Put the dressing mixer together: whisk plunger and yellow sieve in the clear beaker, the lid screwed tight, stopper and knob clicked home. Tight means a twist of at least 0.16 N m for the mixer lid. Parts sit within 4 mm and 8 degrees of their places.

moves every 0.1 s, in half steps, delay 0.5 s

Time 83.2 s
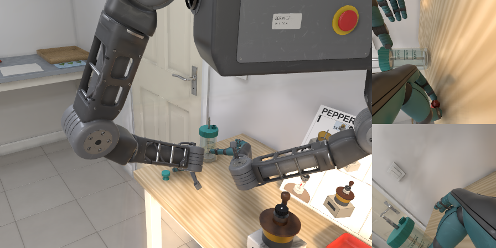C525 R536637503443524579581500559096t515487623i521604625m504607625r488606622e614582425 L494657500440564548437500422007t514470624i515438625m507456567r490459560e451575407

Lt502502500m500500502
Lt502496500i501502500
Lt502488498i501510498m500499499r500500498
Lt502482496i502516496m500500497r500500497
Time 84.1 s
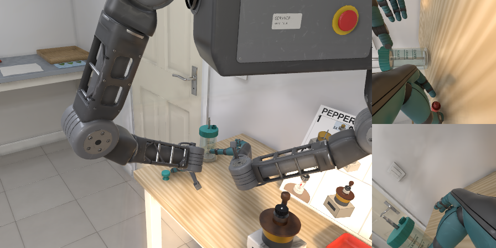C525 R536637503443524579581500559096t515487623i521604625m504607625r488606622e614582425 L494657500440564548437500422016t514474624i515429625m506457573r490459566e451575407

Lt501507501i500496501m500500502r500500502
Lm500500504r500500503
hold
hold
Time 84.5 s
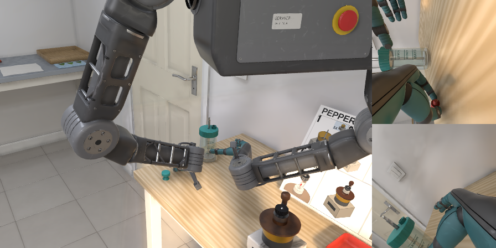C525 R536637503443524579581500559096t515487623i521604625m504607625r488606622e614582425 L494657500441564549437500422004t515466623i516437624m506457570r490459562e451575407

Lt501501500m500500502r500500502
hold
hold
hold
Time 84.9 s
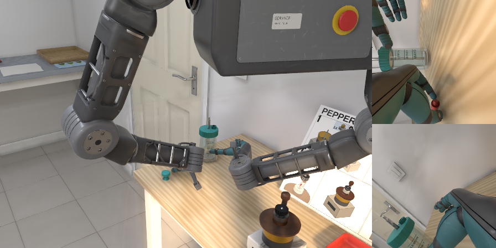C525 R536637503443524579581500559096t515487623i521604625m504607625r488606622e614582425 L494657500440564548437500422013t514473624i515433625m507457570r490459562e451575407

hold
R498494505499496503500e507500496
R498488513501490506500e512498489
R498480522502482508500e520496483
R500474525503478510500e526492477
R506468528503474510500e531490472
R512464527504470507500e533488469
R518462526504468503500e537486467
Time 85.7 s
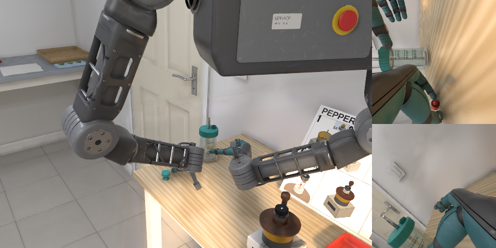C525 R535636503442524578580501559096t515487623i521604625m504607625r488606622e614582425 L494657500440564549437500422014t514474624i515433625m507457573r490459565e451575407

R522466520504468498500e536486470
R528472515503468492500e535484472
R531480511502472490500e532484474
R531486506499478489500e527486479
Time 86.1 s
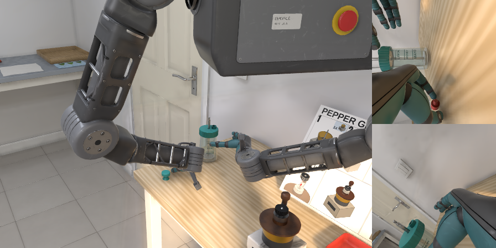C525 R535631508430518569571505571096t515487623i521604625m504607625r488606622e619580421 L494657500440564548437500422014t514474624i515433625m507457573r490459565e451575407

R524490503497484490500e521490484
R516494501498490492500e512492489
R509498500e504496495
Re502500499
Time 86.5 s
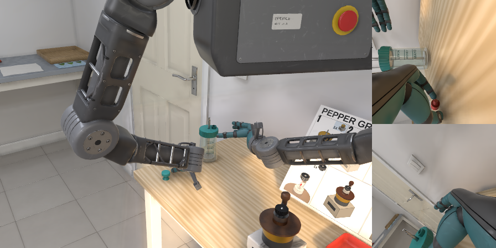C525 R538624512416518551553503585096t515487623i521604625m504607625r488606622e626577414 L494657500440564548437500422014t514474624i515433625m507457573r490459565e451575407

hold
hold
hold
hold
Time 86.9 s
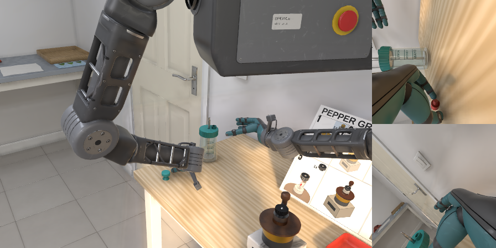C525 R543622512412524540541500591096t515487623i521604625m504607625r488606622e630575411 L494657500440564548437500422014t514475624i515433625m507457573r490459565e451575407

hold
R500504500 L500500500
R500512500 L500494500t501502500i500498500
R500522500 L500486500t501503500i500497500m500499501r500501501
R500530500 L500478500503496496500i500497500
R501540502 L499474498507490492500
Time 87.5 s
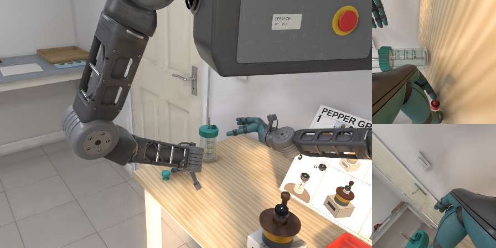C525 R544622512412524540541500591096t515487623i521604625m504607625r488606622e631575410 L494657500440564548437500422014t514475624i515433625m507457573r490459565e451575407

R500546500 L500472500511484487500
R500544500 L498476501517476480500
R500536500 L501480502520468474500
R500526500 L500486500523462470500
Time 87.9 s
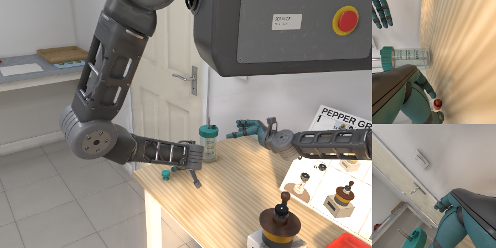C525 R543624512412524540541500591096t515487623i521604625m504607625r488606622e631576412 L494655500441564548437500422017t515476624i515431625m507457573r490459565e450575407

R500518500 L500490500526458468500
L498490501528456467500
L499490498528456467500e541512496
L500490500528456467500
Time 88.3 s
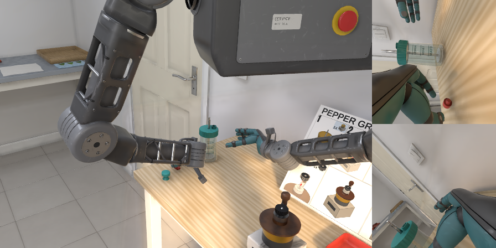C525 R543634512412524540541500591096t515487623i521604625m504607625r488606622e632577419 L494650500442567546449514415020t515477624i515429625m507456574r490460566e450575404

L499490498528458467500
L501490497528458467500
L499490498528458467500
L501492497526458468500
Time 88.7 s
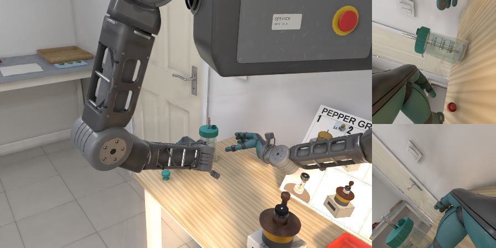C525 R543637512412524540541500591096t515487623i521604625m504607625r488606622e631578421 L494647500445572542483539410020t515477624i515429625m507456574r490460566e458578400

L500492496526458468500
L499494494526458468500
L501496493527458465500
L501500493527458465500
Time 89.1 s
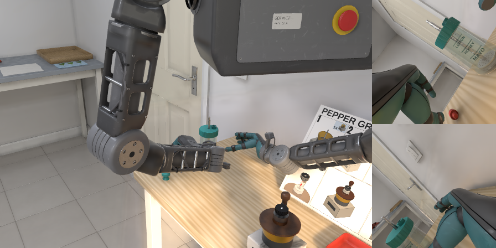C525 R543637512412524540541500591096t515487623i521604625m504607625r488606622e631578421 L494645500450577541521556420020t515477624i515429625m507456574r490460566e467580400

L503502492526458468500
L503502492526458468500
L503502492526458468500
L500506491526458468500
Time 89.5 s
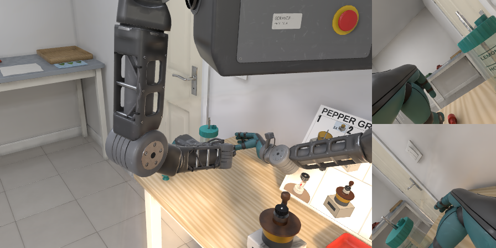C525 R543637512412524540541500591096t515487623i521604625m504607625r488606622e631578421 L495644499457580542556560443020t515477624i515429625m507456574r490460566e476582400

L500506491526458468500
L503506492525458466500e528498506
L503506492525458466500e509500513
L501504493526460468500e500502513
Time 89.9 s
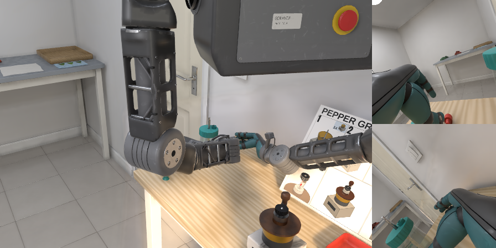C525 R544637512412524540541500591096t515487623i521604625m504607625r488606622e631578421 L495644497463581545582551475020t515477624i515429625m507456574r490460566e486582400

L501502493525462471500e497502511
L503502492522466473500
L502500495517472477500e500500504
L502502495512480485500
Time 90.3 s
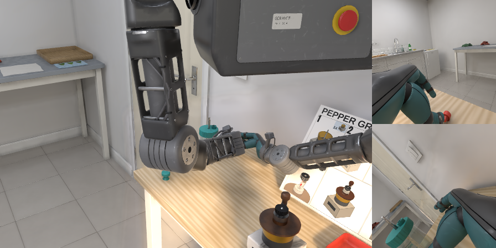C525 R544637512412524540541500591096t515487623i521604625m504607625r488606622e631578421 L496646495468580550595531510020t515477624i515429625m507456574r490460566e493582401

L499500498507488492500
hold
L502500499501498497500
L500500500
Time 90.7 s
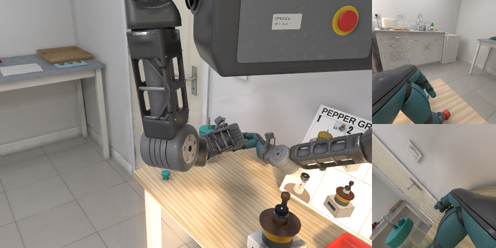C525 R543637512412524540541500591096t515487623i521604625m504607625r488606622e631578421 L496646494471577556592507538020t515477624i515429625m507456574r490460566e493582403

hold
hold
hold
hold
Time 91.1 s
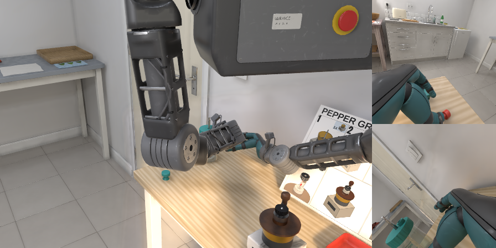C525 R544637512412524540541500591096t515487623i521604625m504607625r488606622e631578421 L496646494471577557589500545020t515477624i515429625m507456574r490460566e494582403

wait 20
L500498500500506500500
L500494500500512500500
L497492499500524500500
L496488500500534500500
L492482497500544500500e428496461
L493478499500554500500
R496500497500504500500 L491476500501558502500
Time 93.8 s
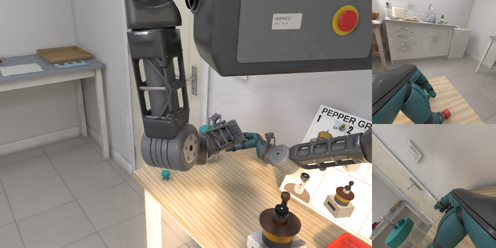C525 R544637512412524540541500591096t515487623i521604625m504607625r488606622e631578421 L496646494472577558590500544020t515477624i515429625m507456574r490460566e493582402

R494500492500510500500 L492476502501560502500
R486500482501520502500 L491476505502560499500
R481500476501530502500 L489478508502560499500e391466490
R474502468500542500500 L487480509500560500500e393460502
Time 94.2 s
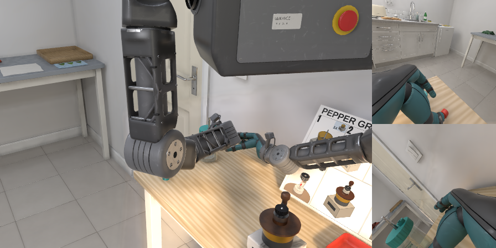C525 R544637512412524540541500591096t515487623i521604625m504607625r488606622e631578421 L496643494485577562597500523020t515477624i515429625m507456574r490460566e484582396

R471500466499548498500 L486484512500558500500e397456511
R472500468500546500500 L485492515500558500500e407454517
R475500475500538500500e430496487 L485498519502558499500e415452527
R484500483500526500500e460500505 L486504521502558499500e421452535
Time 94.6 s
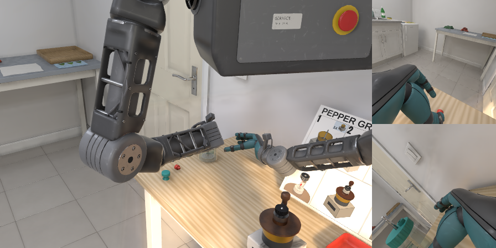C525 R543636511415524546548500588096t515487623i521604625m504607625r488606622e626578417 L496639494512577563598500481020t515478624i515429625m507456574r490460566e464578389

R490500489500516500500e479502507 L484510522500558500500
R495500496500508500500 L485514519499560498500
L486514521499560498500
L486516521500560500500
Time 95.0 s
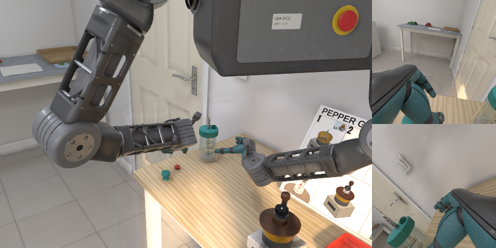C525 R538637505433524570572500569096t515487623i521604625m504607625r488606622e607577405 L494636496536577552582500443020t515478624i515429625m507456574r490460566e443569391

R500500500 L487518523500562500500
L489518522500562500500
L487516523500562500500
L489518522500562500500e498464607
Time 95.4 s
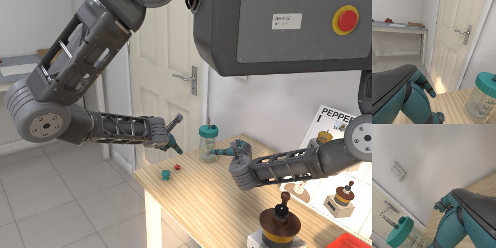C525 R536637503443525578581500559096t515487623i521604625m504607625r488606622e601577406 L492638499555577533551500414020t515478624i515429625m507456574r490460566e428560399

L487518523500562500500e516480598
L490518519498560501500
L491512521500556500500
L493510517500548500500
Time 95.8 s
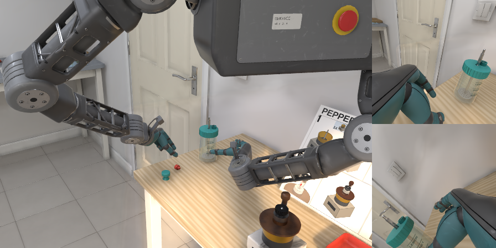C525 R536637503443525579581500559096t515487623i521604625m504607625r488606622e601577406 L490641502564577507510500401020t515478624i515429625m507456574r490460566e420550416

L496508514498540501500
L497506508499528503500
L498502505501516502500
L498502501500508500500
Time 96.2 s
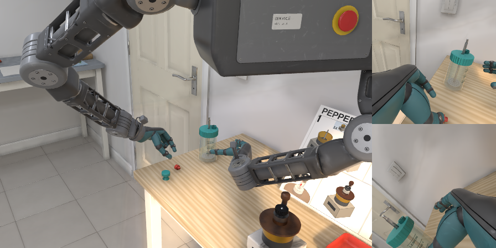C525 R536637503443524578581500559096t515487623i521604625m504607625r488606622e601577406 L487645505561576479467500405020t515478624i515429625m507456574r490460566e422546436

hold
L501500502
hold
hold
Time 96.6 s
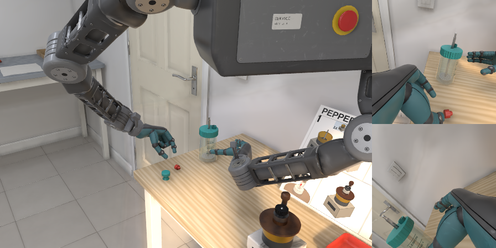C525 R536637503443524578581500559096t515487623i521604625m504607625r488606622e601577406 L485646508552576462442500419020t515478624i515429625m507456574r490460566e429547448

hold
hold
hold
hold
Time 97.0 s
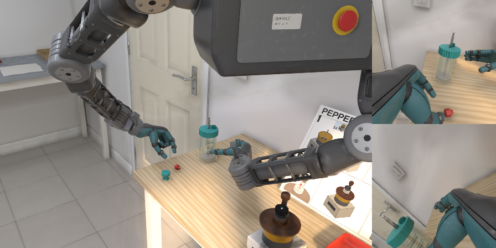C525 R536637503443524578581500559096t515487623i521604625m504607625r488606622e601577406 L485646508551576461439500421020t515478624i515429625m507456574r490460566e431547449

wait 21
R495502507t500508502i500495501m500495500r500495500 L504506498
R488504515i500495501e497508524 L508514494500504500500
R479508529i500497500m500495500e492514545 L514524488500506500500
R473512539t500502500i500502499m500495500r500497500e487516557 L519530488500508500500
R468514542e481514562 L521532484500506500500
R470514541t500499500i500506498m500501500e480512560 L519530485
R472512537500500500500t500505501i500505499m500499500e481508558 L515526485
R474510536t500501500i501505498m500499500e482506557 L512520489
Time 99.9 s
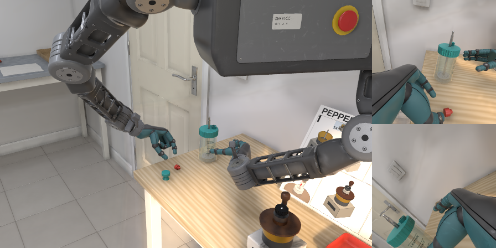C525 R534637504443524578581500559092t515493624i521597627m504603625r488602622e600578408 L486648507551576460438500421020t515478624i515429625m507456574r490460566e432548449

R475510534i501503499e483504554 L508514494
R477510530i500501499e483502550 L505508497
R483508523e487500539
R490504515t500499500i500504498e491498525 Lt498500501
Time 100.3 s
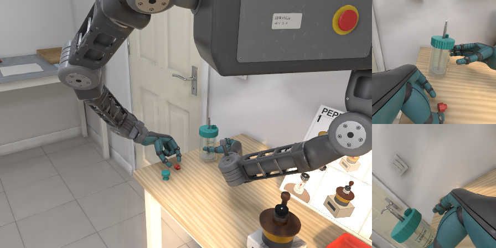C525 R528640512443524579581500559087t515495624i520595627m504599625r488599622e597581420 L490654504549576458435500424020t515478624i515429625m507456574r490460566e436552450

R497502506e498500513
Rt500504501i500507498m500499500 Li499499500
Rt500511501i500503499m500497500 Lt497500500i499500500
Rt500517501i500498500m500495500
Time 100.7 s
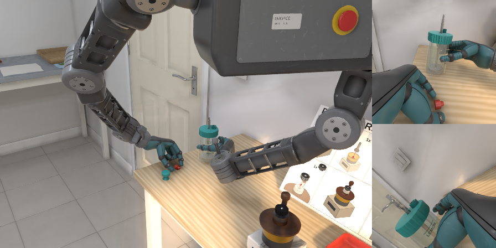C525 R523642519443524579581500559086t515496625i521596627m504598625r488599622e593582432 L491656503549576458435500424020t517478624i516429625m507456574r490460566e438554450

Rt500516501i500497501 Lt496499500
Rt500490499i500502499m500503500
Rt500483498i501507497
R504502498i500503498 Lt496499499
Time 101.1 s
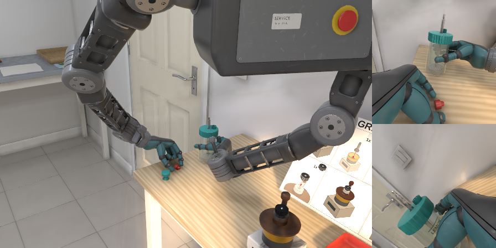C525 R522642522443524579581500559086t515496625i521596627m504598625r488599622e592582435 L491656503549576458435500424020t517478625i515429625m507456574r490460566e438554450

R503502496t500495499i500502499 Lt495499499
Ri500502499
Ri500502499
Rt500501500i501509497
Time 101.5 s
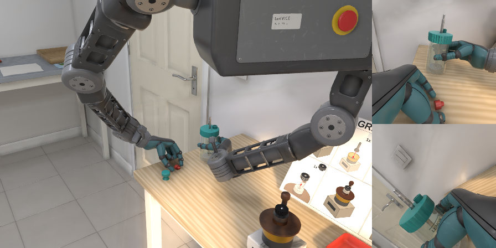C525 R522642521443524579581500559069t515509626i520592628m504594625r488599622e592582435 L491656503549576458435500424020t516478625i515429625m507456574r490460566e438554450

Ri501510496 Lt498495500i500505500
Ri501510495 Lt499495500
Ri500503498
Lt499495500i500506500
Ri500498501 Lt498495500
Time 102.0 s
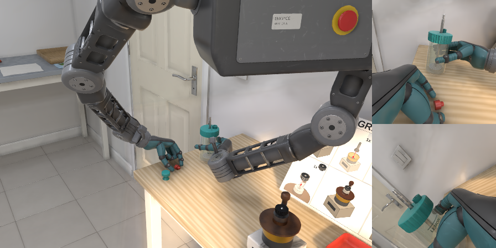C525 R522643521443524579581500559085t515494624i520591628m504598625r488599622e592582435 L492656503549576458435500424020t516478624i515429625m507456574r490460566e438554450

Lt498495500i500506500
Lt498495500i500507500
Lt498494499i500507499
Lt499494499i501508499
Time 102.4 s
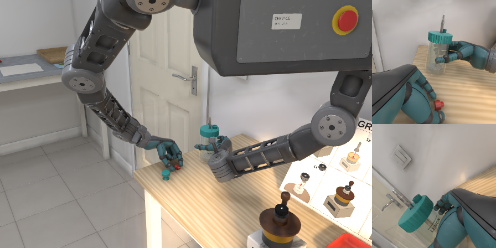C525 R522643521443524579581500559089t515495624i521600624m504598625r488599622e592582435 L492656503549576458435500424016t517475625i515432626m507456574r490460566e438554450

Lt499494499i501508499
Lt499496499i501506499
Lt499492497i501510496m500500497r500499498
Lt499491497r500500497
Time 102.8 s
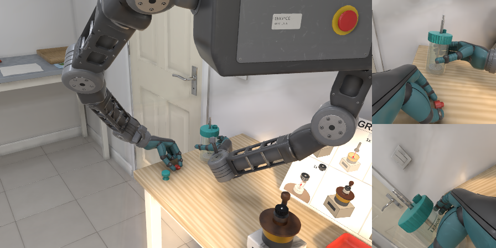C525 R522643521443524579581500559088t515495624i521598625m504598625r488599622e592582435 L492656503550576458435500424009t517471625i515436626m507456574r490460566e438554450

Lt499489497i501511496m500500497r500500497
Lm500500497r500500497
Li502511497m500500497r500500497
hold
